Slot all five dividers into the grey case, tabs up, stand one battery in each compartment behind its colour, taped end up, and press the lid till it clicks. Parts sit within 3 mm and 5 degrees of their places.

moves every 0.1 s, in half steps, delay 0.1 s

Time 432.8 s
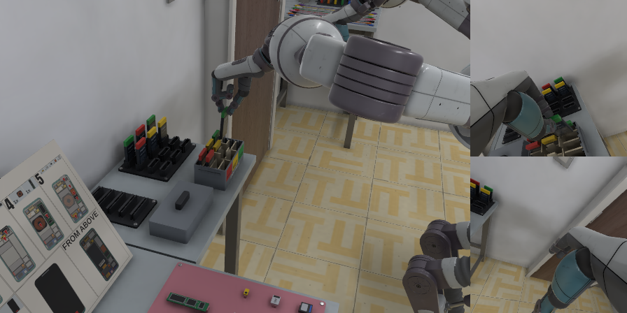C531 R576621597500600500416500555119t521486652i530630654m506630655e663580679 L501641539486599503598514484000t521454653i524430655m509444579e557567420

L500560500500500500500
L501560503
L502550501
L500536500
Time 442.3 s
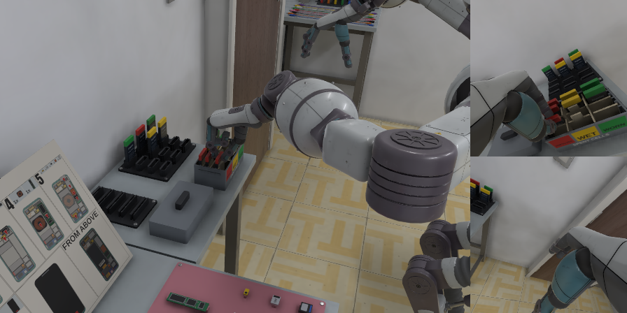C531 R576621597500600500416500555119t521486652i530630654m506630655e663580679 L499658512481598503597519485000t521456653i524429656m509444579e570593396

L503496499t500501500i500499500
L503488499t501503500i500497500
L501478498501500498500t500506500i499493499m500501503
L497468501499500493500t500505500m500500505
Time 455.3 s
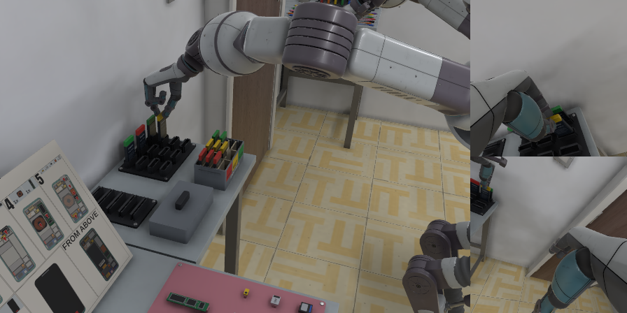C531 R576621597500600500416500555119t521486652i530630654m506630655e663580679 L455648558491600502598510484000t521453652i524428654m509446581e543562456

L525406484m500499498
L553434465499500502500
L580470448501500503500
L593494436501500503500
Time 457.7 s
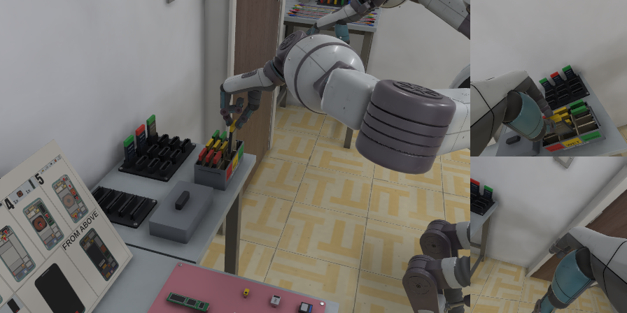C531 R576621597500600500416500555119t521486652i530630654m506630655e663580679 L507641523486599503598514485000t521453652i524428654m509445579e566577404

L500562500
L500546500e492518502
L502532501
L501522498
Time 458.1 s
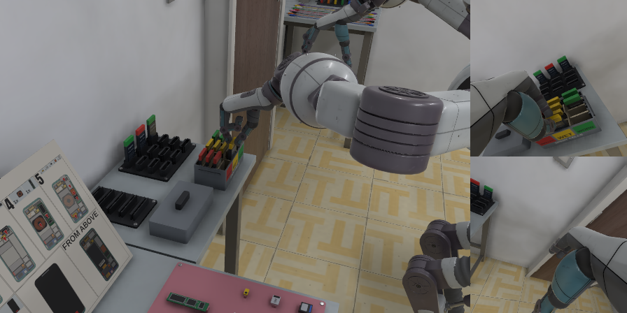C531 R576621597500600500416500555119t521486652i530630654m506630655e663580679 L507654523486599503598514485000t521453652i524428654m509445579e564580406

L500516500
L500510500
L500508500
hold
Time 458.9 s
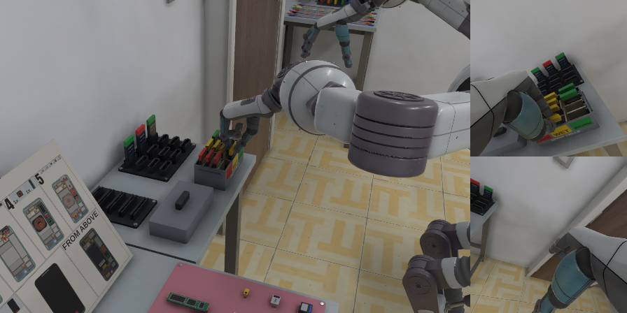C531 R576621597500600500416500555119t521486652i530630654m506630655e663580679 L507658523486599503598514485000t521453652i524428655m509444579e564581406

Lm500501500
L500502500t500501500
L503498499t500501500i500499500
L503490499t500503500i499496500
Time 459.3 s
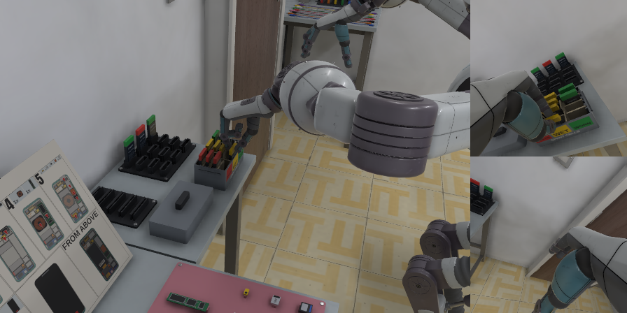C531 R576621597500600500416500555119t521486652i530630654m506630655e663580679 L508658523486599503598514485000t521455653i524427655m509445579e564581406

L501478498t500504500
L497466501499500497500m500500502
L487458502498500495500i500501500m500500505
L454462505499500493500i500501500
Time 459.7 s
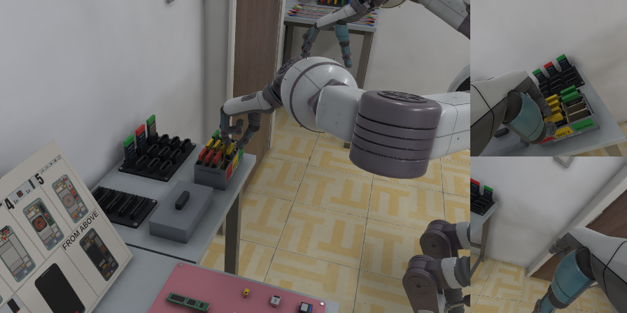C531 R576621597500600500416500555119t521486652i530630654m506630655e663580679 L507653523487599503598513485004t521459653i524423655m509445580e565579405

L419474507498500495500t501501500m499500509
L395486510i500499500m499500506
L386496510m500499505
L384500509500500500500m500500503
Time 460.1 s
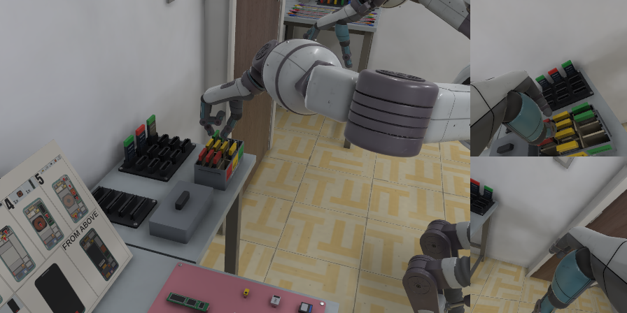C531 R576621597500600500416500555119t521486652i530630654m506630655e663580679 L490648525491600502598509485005t521460653i524424655m508445589e560572414

L384500509m500500503
L383500510e468486556
L383500510m500500502e467492557
L384502509e465496561
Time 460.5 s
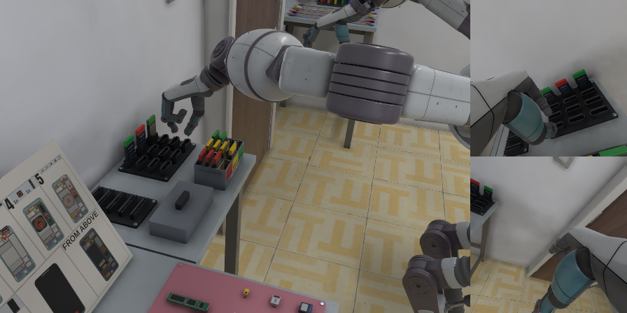C531 R576621597500600500416500555119t521486652i530630654m506630655e663580679 L466648527492600502598509485005t521460653i524423655m508445592e554568426

L384502509
L391506510
L403512507
L436524505
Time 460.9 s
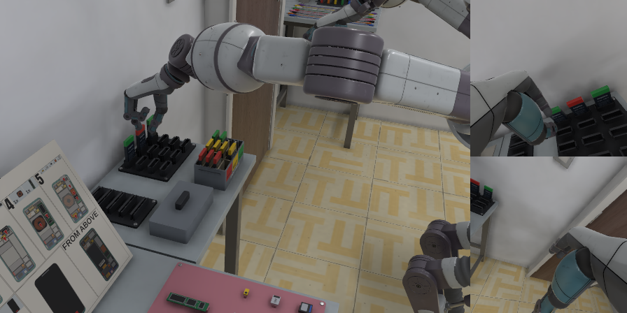C531 R576621597500600500416500555119t521486652i530630654m506630655e663580679 L445648529492600502598508485005t522460653i524423655m509446593e548567437

L468530501
L489522499
L498508499
hold
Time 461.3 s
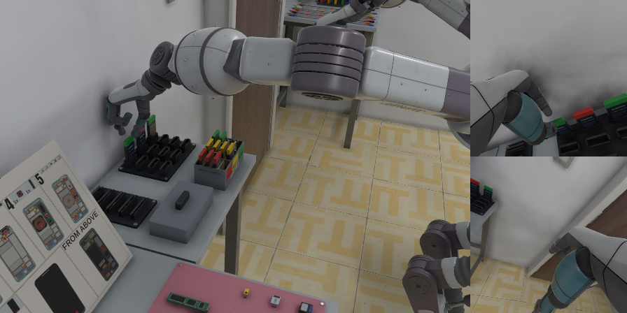C531 R576621597500600500416500555119t521486652i530630654m506630655e663580679 L436653529491600502598509485005t522460653i524423655m509445593e544569443

hold
hold
hold
hold
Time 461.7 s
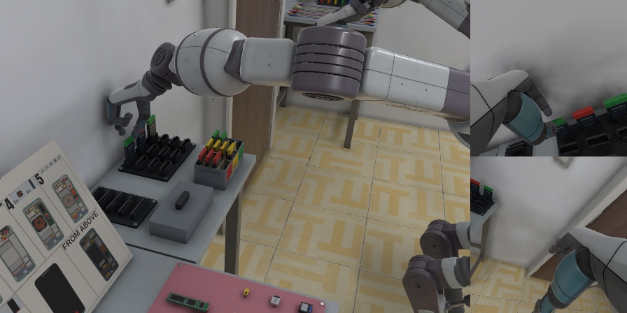C531 R576621597500600500416500555119t521486652i530630654m506630655e663580679 L436653530490600502598510485005t522460653i524423655m509445593e544570443

hold
hold
hold
hold
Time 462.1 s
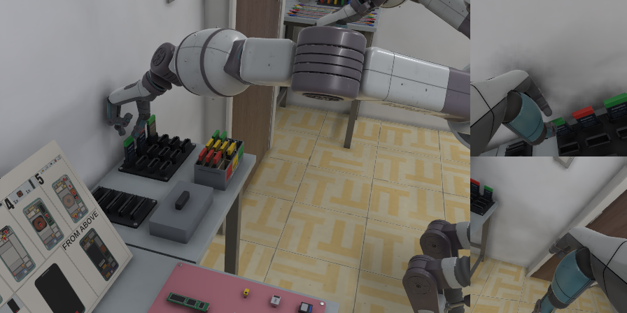C531 R576621597500600500416500555119t521486652i530630654m506630655e663580679 L436653529490600502598510485005t522460653i524423655m509445593e545570443

L497508501500502500500
L495518502500504500500
L495524502
L497520501i500501500
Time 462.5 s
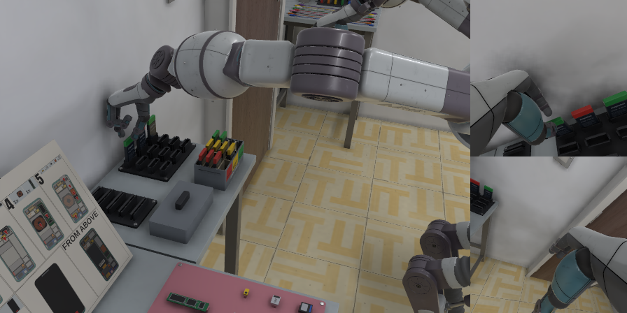C531 R576621597500600500416500555119t521486652i530630654m506630655e663580679 L436655530491600502598510483005t522460653i524423655m509445593e544570444

L500512500t500497500i500504500
hold
L500502500i501504500
Lt500497500i501504500
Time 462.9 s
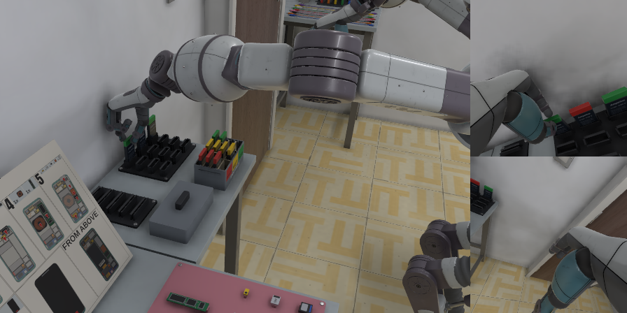C531 R576621597500600500416500555119t521486652i530630654m506630655e663580679 L436658530490600502598510483000t522457653i524427655m509445593e544571444

Li501504500
Li500504500
Lt500499500i500502499m500500499
Lt500496499i500505498m500500497
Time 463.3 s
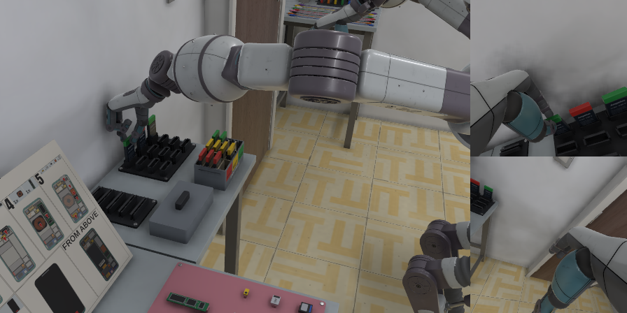C531 R576621597500600500416500555119t521486652i530630654m506630655e663580679 L435658530490600502598510483000t522456653i524430655m509445593e544571444

Lt501494498i501506498m500501496
Lt501493498i501507498m500500496
L500496500m500500496
L500482500m500500496
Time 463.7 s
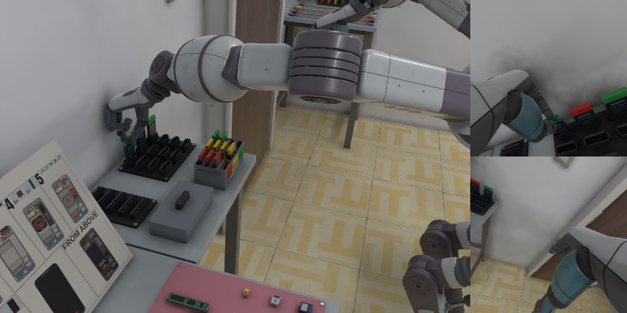C531 R576621597500600500416500555119t521486652i530630654m506630655e663580679 L435658530490600502598510483000t522456653i524431655m509446588e544571444

L500464500m500500496
L502440501m500500496
L503422499
L509406500m500500496
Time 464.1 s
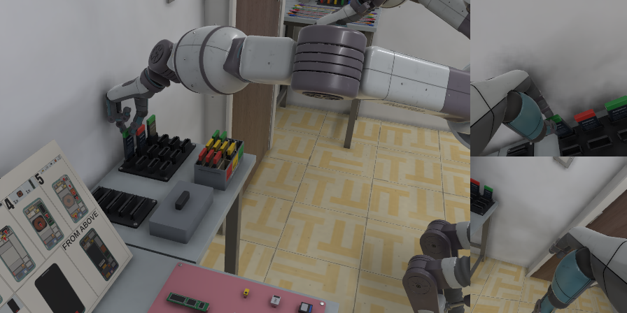C531 R576621597500600500416500555119t521486652i530630654m506630655e663580679 L436646530490599503598510483000t522456653i524431655m509446583e545567443

L521404502
L554430509
L587466510499500502500i501506498m500499498e528486452
L605490511501500503500e530494444
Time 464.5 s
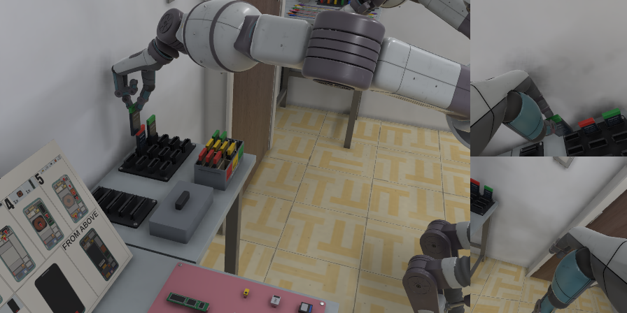C531 R576621597500600499416500555119t521486652i530630654m506630655e663580679 L446632531489599502598511483000t522456653i524431655m509445580e551562436

L609498513501500503500e528498447
L611500514e526496455
L611502514500500500500
L611502514500500500500
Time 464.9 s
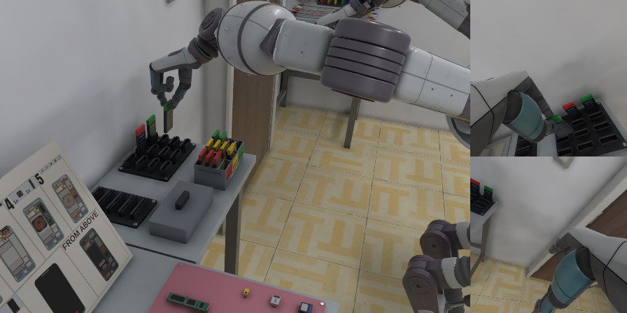C531 R576621597500600500416500555119t521486652i530630654m506630655e663580679 L469631533487599503598514483000t522456653i525431655m509444579e556561426

L611502514500500500500
L611502514500500500500
L609502513500500500500
L603504512500500500500
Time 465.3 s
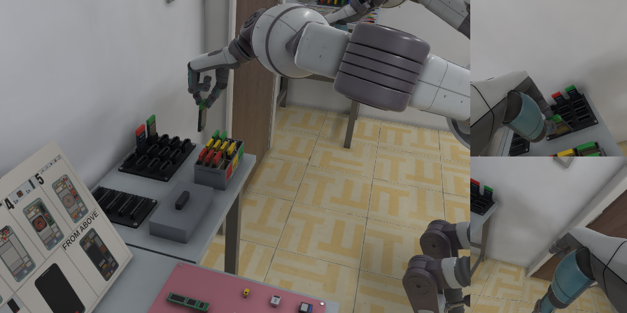C531 R576621597500600500416500555119t521486652i530630654m506630655e663580679 L492632536485599504597516484000t522456653i525431655m509444579e560561420

L591508512
L563518509498500499500
L531522505
L511518501
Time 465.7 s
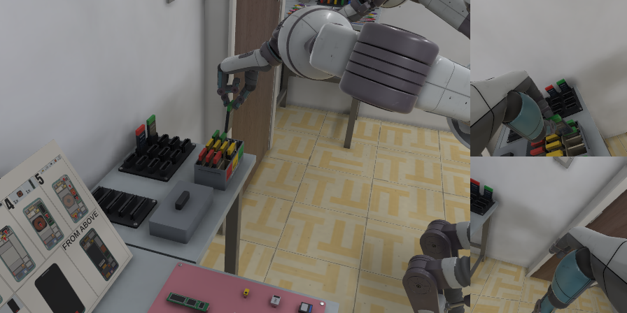C531 R577621597500600500416500555119t521486652i530630654m506630655e663580679 L506634537484599503597517484000t522456653i525431655m509444579e561561419

hold
hold
hold
L500516500501502498500
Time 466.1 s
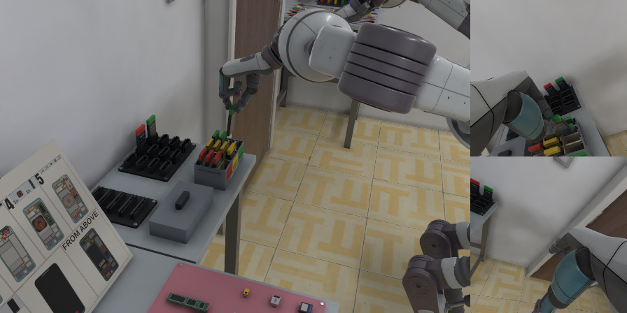C531 R576621597500600500416500555119t521486652i530630654m506630655e663580679 L506635537485599503597516484000t522456653i525431655m509444579e561561419

L499532497
L497546496499502497500
L499552497
L500558500501500498500e486524506
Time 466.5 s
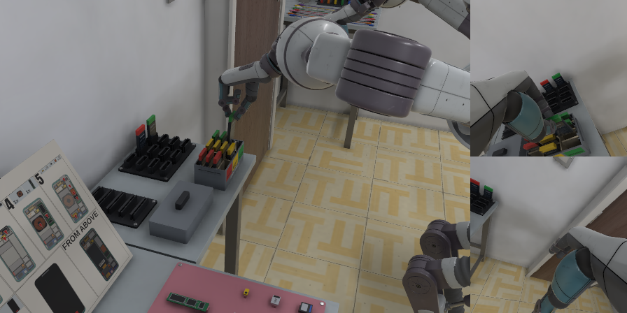C531 R576621597500600500416500555119t521486652i530630654m506630655e663580679 L506644537486599503597514482000t522456653i525431655m509444579e559564420

L502560501e485526508
L499550502
L500538500
L500526500
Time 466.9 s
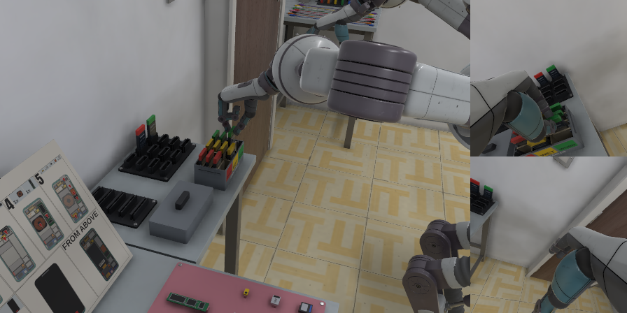C531 R576621597500600500416500555119t521486652i530630654m506630655e663580679 L506654537487599504597514482000t522456653i525431655m509444579e557567421

L500518500
L500516500
L500516500
hold
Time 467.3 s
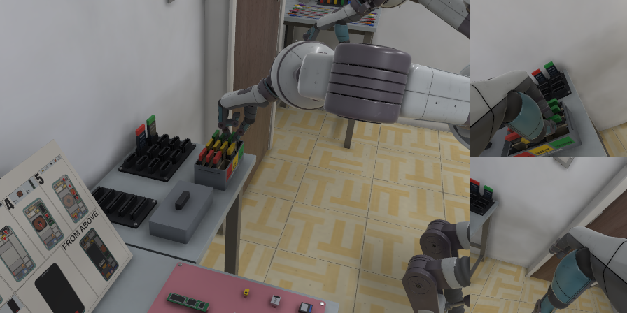C531 R576621597500600500416500555119t521486652i530630654m506630655e663580679 L506658537487599504597514482000t522456653i525431655m509444579e556568422

hold
hold
hold
L500504500t500496499i500503499
Lt500501500i500501500
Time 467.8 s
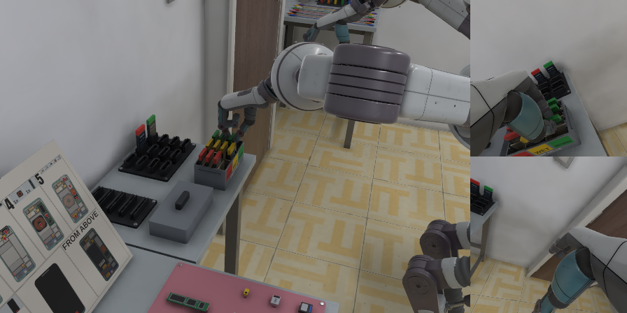C531 R576621597500600500416500555119t521486652i530630654m506630655e663580679 L506658537486599504597514482000t522456653i524431655m509444579e556569422

Li500499500
Lt500501500
L500500500t500501500i500499500
L503496499i500499500
